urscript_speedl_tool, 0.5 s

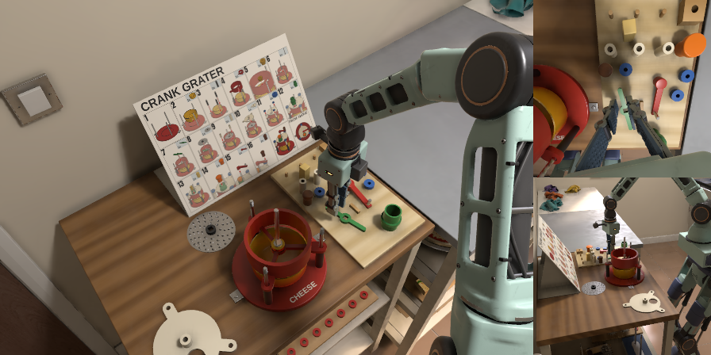R 121 834 609, 0 100 -1, 63 1 77, 20. Base. Camera 889, -4 77 64, 100 5 0

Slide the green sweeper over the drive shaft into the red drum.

speedl(in_tool([0.001, 0.000, 0.004, 0.00, 0.00, 0.00]), a=5)
rq_move(218)
set_base([0.000, 0.000, 0.000])
